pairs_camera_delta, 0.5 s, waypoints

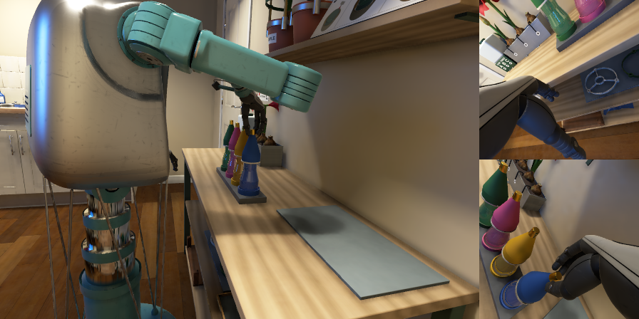R 43 -99 928, -3 98 21, 72 -12 69, 23, tips 15 27 125, 21 66 126, 4 65 125. L -340 48 1207, -5 97 24, -77 11 -63, 96, tips 15 12 123, 21 -106 124, 4 -106 125. Base. Camera 368, 5 -97 -24

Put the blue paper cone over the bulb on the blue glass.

R: position x=-34 y=-62 z=-9 rotation rx=+0.5 ry=-0.1 rz=+0.3 grip=+31 thumb thumb_x=+0 thumb_y=-14 thumb_z=+0 index index_x=+0 index_y=+16 index_z=+0 middle middle_x=+0 middle_y=+16 middle_z=+0
